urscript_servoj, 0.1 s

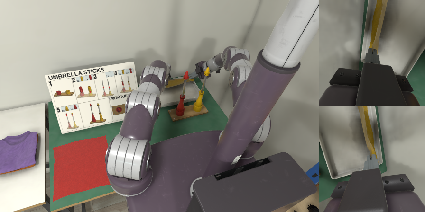R joints 25 71 17 44 55 43 -161, 653 -327 854, 48 39 -79, 86 -1 52, 2. L joints -30 80 6 40 -14 23 -52, 658 -132 854, 50 -18 -85, -86 1 -51, 2. Torso joints 746. Base. Camera -224 231 1680, 63 -26 -74, -33 -94 5
servoj([0.4333, 1.2428, 0.2983, 0.7754, 0.9553, 0.7451, -2.8066]) # right
rq_move(250) # right
servoj([-0.5243, 1.3984, 0.0967, 0.6932, -0.2524, 0.4072, -0.9021]) # left
rq_move(250) # left
set_torso([0.746])
set_base([0.000, 0.000, 0.0000])

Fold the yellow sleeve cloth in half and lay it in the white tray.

servoj([0.4714, 1.2775, 0.3246, 0.7772, 0.9571, 0.8099, -2.8526]) # right
rq_move(254) # right
servoj([-0.5261, 1.4099, 0.1019, 0.7305, -0.1109, 0.4538, -1.0056]) # left
rq_move(251) # left
set_base([0.000, 0.000, -0.0001])
